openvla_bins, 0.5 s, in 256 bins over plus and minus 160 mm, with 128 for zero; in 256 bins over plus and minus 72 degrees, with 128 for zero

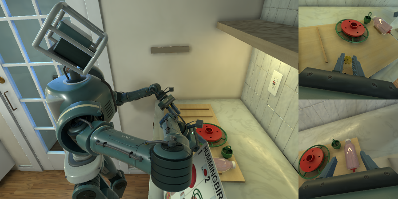R 239 208 716, 77 57 28, -7 51 -85, 72. L 170 89 1037, 65 75 -11, -61 43 -66, 24. Base. Camera 687, -6 -86 -50

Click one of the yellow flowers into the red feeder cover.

128 128 128 128 128 128 167 199 137 79 128 127 128 30 128 128 128
